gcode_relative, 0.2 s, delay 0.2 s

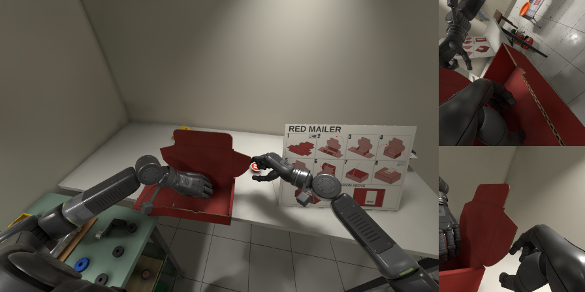R 499 79 942, 4 74 -68, 44 59 67, 21, tips 15 21 125, 15 72 125, 6 43 74, -10 40 66, -22 39 59. L 387 249 851, 35 3 -94, -20 98 -5, 46, tips 15 -16 124, 21 -77 125, 4 -77 125, -12 -79 122, -28 -81 109. Base. Head 22 38. Camera 93 34 1391, 70 30 -65, 38 -93 -1

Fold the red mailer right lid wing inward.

T1 G91 G1 X0.0 Y0.0 Z0.0 A0.0 B0.0 C0.0 S21.5
T2 G91 G1 X2.5 Y3.9 Z-8.0 A-0.1 B0.0 C0.5 S46.1
